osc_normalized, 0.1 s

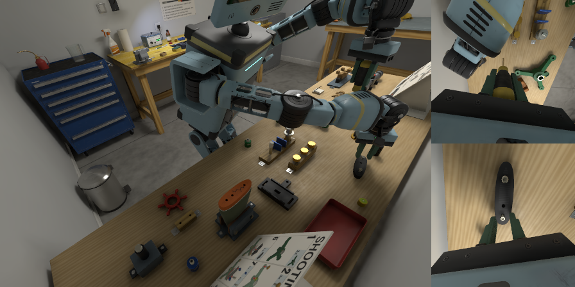R 635 -27 38, 1 0 -100, -97 -24 -1, 28. L 530 4 313, 0 -1 -100, -90 44 0, 29. Base. Camera 483 -773 619, -46 61 -65, 84 53 -9

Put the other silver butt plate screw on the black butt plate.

[0.000, 0.000, 0.000, 0.000, 0.000, 0.000, 0.49, 0.000, 0.000, 0.000, 0.000, 0.000, 0.000, 1.00, 0.000, 0.000, 0.000]
